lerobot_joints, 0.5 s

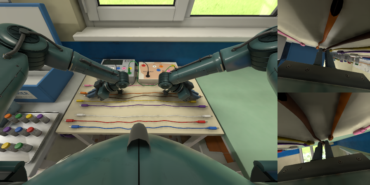R joints 100 20 -134 95 79 -107 -15, 446 -300 21, -1 -87 -49, 100 -2 2, 10. L joints 99 13 -133 90 83 -108 -15, 453 256 20, 0 87 -49, -100 -1 -1, 10. Torso joints 265. Base. Head 0 49. Camera 108 0 430, 66 0 -75, 0 -100 0
{"right_j1.pos": 100.1, "right_j2.pos": 20.3, "right_j3.pos": -134.2, "right_j4.pos": 95.1, "right_j5.pos": 78.7, "right_j6.pos": -107.0, "right_j7.pos": -15.4, "right_grip.pos": 9, "left_j1.pos": 98.8, "left_j2.pos": 13.1, "left_j3.pos": -132.8, "left_j4.pos": 90.1, "left_j5.pos": 82.7, "left_j6.pos": -108.1, "left_j7.pos": -15.2, "left_grip.pos": 9, "t1.pos": 264.5, "forward.pos": 0.0, "left.pos": 0.0, "turn_left.pos": 0.0, "pan.pos": 0.1, "tilt.pos": 48.7}

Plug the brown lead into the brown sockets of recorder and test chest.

{"right_j1.pos": 111.2, "right_j2.pos": 27.7, "right_j3.pos": -121.2, "right_j4.pos": 91.8, "right_j5.pos": 89.3, "right_j6.pos": -103.8, "right_j7.pos": -12.7, "right_grip.pos": 0, "left_j1.pos": 110.7, "left_j2.pos": 22.8, "left_j3.pos": -119.9, "left_j4.pos": 90.8, "left_j5.pos": 92.2, "left_j6.pos": -104.4, "left_j7.pos": -11.7, "left_grip.pos": 0, "t1.pos": 264.5, "forward.pos": -0.1, "left.pos": 0.0, "turn_left.pos": 0.0, "pan.pos": 0.0, "tilt.pos": 48.6}
